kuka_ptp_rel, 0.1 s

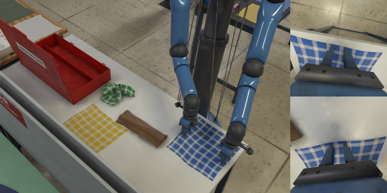R joints -20 9 76 0 -85 -40, 463 -72 14, 0 0 -100, -87 50 0, 31. L joints -9 31 43 0 -74 -111, 588 138 14, 0 0 -100, 87 -50 0, 34. Torso joints 828. Base. Camera 1484 -110 1305, -68 -13 -72, -21 98 3

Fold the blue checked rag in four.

R: GRIP(26.1)
L: GRIP(23.7)
